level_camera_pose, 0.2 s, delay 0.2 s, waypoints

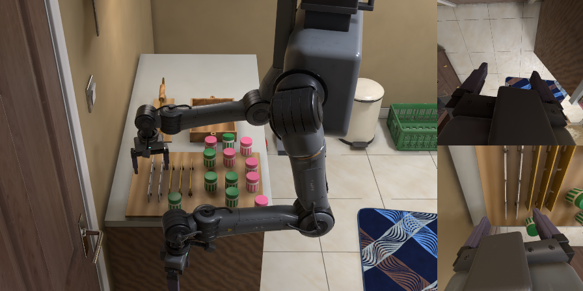R -224 1271 1492, 1 100 1, 98 -1 20, 94. L -103 1282 1029, 0 100 0, 21 0 98, 94. Base. Camera 2253, 0 62 79, 100 -1 0
R444818623501600501598499520094 L474820507500600500521500598094 B500500500

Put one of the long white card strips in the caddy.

R441818629500600500600500500094 B500500501
